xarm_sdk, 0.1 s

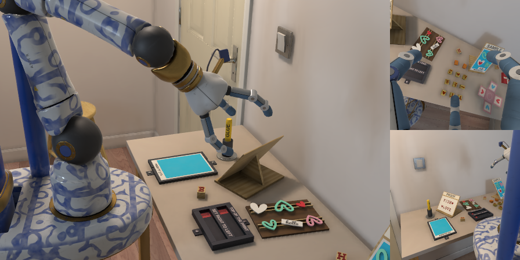R 406 -127 372, 72 8 -69, 10 -99 -1, 113, tips 0 -66 147, 55 32 147, -55 32 147. Camera 160 -940 770, 16 88 -44, 99 -17 3
arm.set_servo_cartesian([406.2, -127.2, 372.0, -179.0, -46.5, 5.0])
arm.set_gripper_position(673)
arm.move_thumb(0.0, -65.9, 146.7)
arm.move_index(54.9, 31.7, 146.8)
arm.move_middle(-54.9, 31.7, 146.8)

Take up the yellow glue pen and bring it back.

arm.set_servo_cartesian([442.6, -87.4, 365.6, -187.9, -38.4, 23.8])
arm.set_gripper_position(567)
arm.move_thumb(0.0, -59.4, 146.7)
arm.move_index(44.8, 25.7, 146.8)
arm.move_middle(-44.9, 25.7, 146.8)
